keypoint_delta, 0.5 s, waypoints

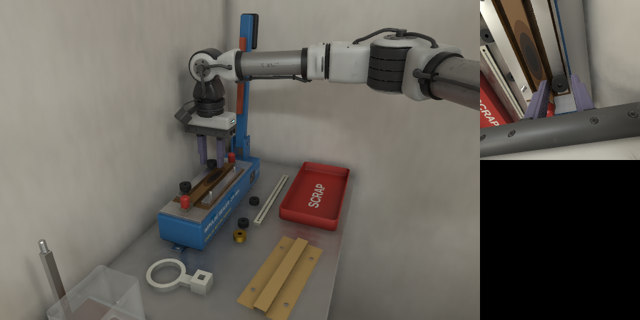R -68 332 694, 0 100 0, -92 0 39, 34. Base. Camera 428, 0 43 90, 100 0 0

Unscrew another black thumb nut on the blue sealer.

R500500500481500516519500485 B500500500
